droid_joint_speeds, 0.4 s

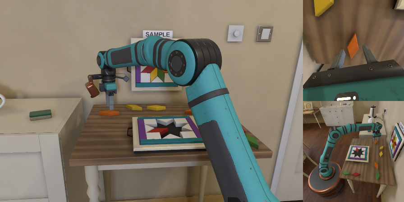R joints -11 29 72 0 79 -78, 922 163 50, 0 0 -100, -100 2 0, 54. Base. Camera -121 414 424, 86 -39 -31, -41 -91 1

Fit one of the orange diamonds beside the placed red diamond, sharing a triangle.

[0.00, 0.01, -0.01, 0.00, 0.00, 0.00, 0.51, 0.000, 0.000, 0.000]
